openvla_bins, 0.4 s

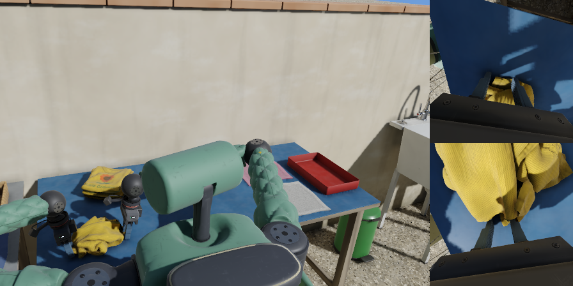R -344 347 1408, -21 92 34, -38 -40 83, 34. L -520 384 1307, 11 87 47, -39 -40 83, 44. Base. Camera 1736, 5 -91 -41

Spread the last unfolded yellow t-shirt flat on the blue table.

128 130 129 128 128 128 79 128 130 129 128 128 128 103 128 128 128
